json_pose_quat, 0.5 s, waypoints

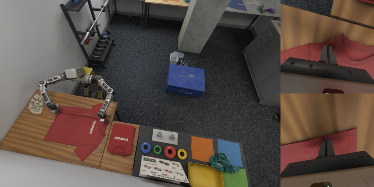R 509 -194 835, 1 0 -100, -100 1 -1, 3. L 511 424 835, 0 0 -100, 100 0 0, 5. Base. Camera 893 904 2361, -48 -6 -87, -17 99 2
{"right": {"position": [0.509, -0.194, 0.835], "rotation": [0.002, -0.705, 0.709, -0.003], "gripper": 0.003}, "left": {"position": [0.511, 0.424, 0.835], "rotation": [0.001, 0.708, 0.707, 0.001], "gripper": 0.005}, "base": [0.000, 0.000, 0.000]}

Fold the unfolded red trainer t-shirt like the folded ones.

{"right": {"position": [0.509, -0.194, 0.885], "rotation": [-0.002, -0.708, 0.706, 0.000]}, "left": {"position": [0.511, 0.424, 0.885], "rotation": [-0.001, 0.709, 0.706, 0.002], "gripper": 0.006}}
